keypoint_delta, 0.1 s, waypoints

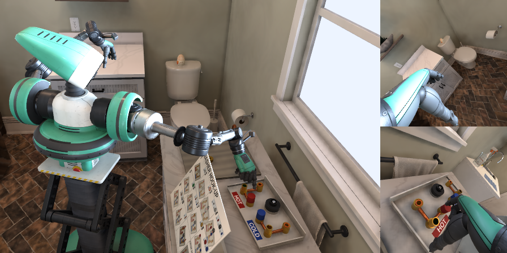R 297 982 1037, -1 100 0, 57 1 -82, 72, tips 15 -12 123, 15 105 124, 6 44 75, -10 40 66, -22 39 60. L -394 647 1535, 0 100 0, -22 0 -97, 96, tips 15 12 123, 21 -106 124, 4 -106 125, -13 -107 122, -28 -104 102. Base. Camera 1884, 3 56 83, 100 -4 0

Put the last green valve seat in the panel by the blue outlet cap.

R495475505510501486492501512t500513501i500489501m500500499r500500499l500500500 L500499500499501500499501500 B500500500
